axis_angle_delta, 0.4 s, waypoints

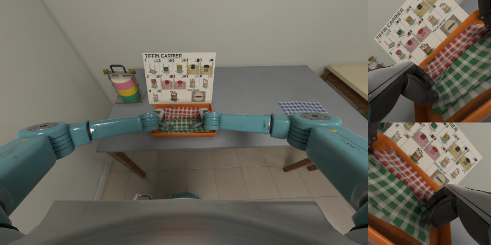R 538 -101 29, 10 -1 -99, 99 0 10, 16, tips 15 31 124, 21 62 125, 4 63 125. L 534 126 30, 11 0 -99, -99 -1 -11, 18, tips 15 -30 124, 21 -63 125, 4 -63 125. Base. Head 0 55. Camera 127 0 611, 57 0 -82, 0 -100 0

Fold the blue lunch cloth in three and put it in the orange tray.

right position: 0.1 0.0 0.5; gripper: 2.4; thumb: 0.0 -0.4 0.0; index: 0.0 0.4 0.0; middle: 0.0 0.4 0.0
left position: 0.1 0.0 0.5; gripper: 2.4; thumb: 0.0 0.2 0.0; index: 0.0 -0.3 0.0; middle: 0.0 -0.2 0.0
base: 0.0 0.0 0.0
head: 0.0 -0.1
